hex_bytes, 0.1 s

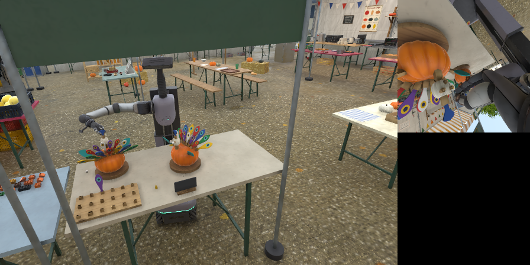R -743 690 1497, 51 6 -86, 71 54 46, 4, tips 12 29 104, 19 41 104, 5 49 106, -9 36 47. Base. Camera 936, -2 43 90, 100 5 0

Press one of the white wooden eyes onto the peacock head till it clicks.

81480183F8077FD817FFF800800800800800800800800800800800800800800800
